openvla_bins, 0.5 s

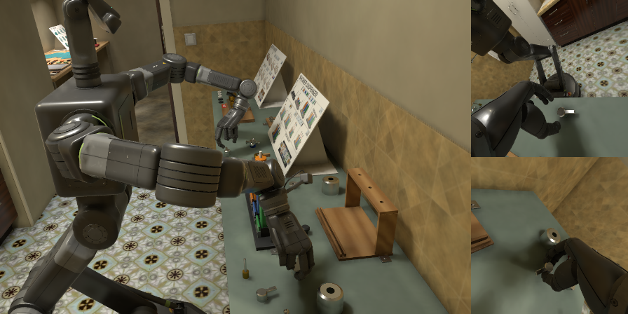R 140 255 860, 7 90 43, 44 36 -82, 15, tips 15 32 123, 25 61 125, 6 62 125, -10 41 57, -21 40 52. L -29 -59 1495, 6 90 43, 80 -31 52, 46, tips 15 -17 124, 24 -77 126, 6 -77 125, -10 -40 66, -21 -39 60. Base. Camera 1470, -7 -90 -43

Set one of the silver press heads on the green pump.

122 71 107 122 40 86 2 128 128 128 128 128 128 128 128 128 127 129 126 128 129 128 128 128 128 130 149 137 123 128 128 128 128 128 128 128 128 128 128 128 128 128 128 128 128 128 128
